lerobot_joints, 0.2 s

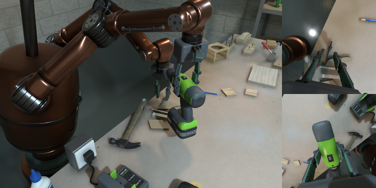R joints 142 13 116 65 57 106 28, 697 -326 268, -1 5 -100, -97 -26 0, 56. L joints 139 22 -116 76 136 -69 119, 668 -65 50, 5 7 -100, 84 -55 0, 37. Torso joints 222. Camera 484 -984 722, 6 81 -58, 100 -10 -2
{"right_j1.pos": 141.6, "right_j2.pos": 13.3, "right_j3.pos": 115.5, "right_j4.pos": 65.1, "right_j5.pos": 57.5, "right_j6.pos": 105.6, "right_j7.pos": 27.9, "right_grip.pos": 40, "left_j1.pos": 139.4, "left_j2.pos": 22.1, "left_j3.pos": -116.3, "left_j4.pos": 76.4, "left_j5.pos": 136.2, "left_j6.pos": -69.0, "left_j7.pos": 118.9, "left_grip.pos": 27, "t1.pos": 221.6}

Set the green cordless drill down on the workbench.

{"right_j1.pos": 141.8, "right_j2.pos": 13.5, "right_j3.pos": 115.3, "right_j4.pos": 64.5, "right_j5.pos": 57.5, "right_j6.pos": 106.1, "right_j7.pos": 28.1, "right_grip.pos": 34, "left_j1.pos": 139.0, "left_j2.pos": 22.0, "left_j3.pos": -116.6, "left_j4.pos": 77.2, "left_j5.pos": 135.8, "left_j6.pos": -68.0, "left_j7.pos": 119.3, "left_grip.pos": 25, "t1.pos": 222.1}
